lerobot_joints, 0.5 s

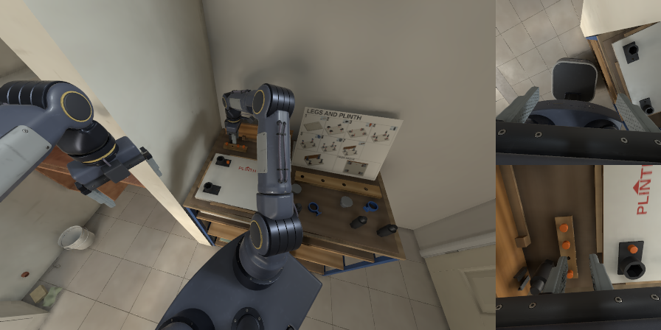R joints 30 41 4 67 -23 64 -48, 520 -483 116, 0 0 -100, -50 86 0, 30. L joints -44 25 0 80 -14 89 47, 377 -15 366, 0 0 -100, 0 -100 0, 110. Torso joints 580. Base. Head -46 52. Camera 25 -56 727, 42 -44 -79, -73 -69 0
{"right_j1.pos": 30.0, "right_j2.pos": 40.5, "right_j3.pos": 4.5, "right_j4.pos": 67.4, "right_j5.pos": -23.2, "right_j6.pos": 64.5, "right_j7.pos": -48.3, "right_grip.pos": 28, "left_j1.pos": -44.4, "left_j2.pos": 24.8, "left_j3.pos": 0.5, "left_j4.pos": 80.3, "left_j5.pos": -14.3, "left_j6.pos": 89.4, "left_j7.pos": 46.8, "left_grip.pos": 100, "t1.pos": 580.0, "forward.pos": 0.0, "left.pos": 0.0, "turn_left.pos": 0.0, "pan.pos": -46.5, "tilt.pos": 52.1}

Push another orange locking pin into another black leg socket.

{"right_j1.pos": 31.1, "right_j2.pos": 42.5, "right_j3.pos": 4.6, "right_j4.pos": 60.8, "right_j5.pos": -22.7, "right_j6.pos": 68.3, "right_j7.pos": -51.2, "right_grip.pos": 28, "left_j1.pos": -44.3, "left_j2.pos": 24.7, "left_j3.pos": 0.5, "left_j4.pos": 80.3, "left_j5.pos": -14.3, "left_j6.pos": 89.4, "left_j7.pos": 46.8, "left_grip.pos": 100, "t1.pos": 580.0, "forward.pos": 0.0, "left.pos": 0.0, "turn_left.pos": 0.0, "pan.pos": -46.4, "tilt.pos": 52.1}
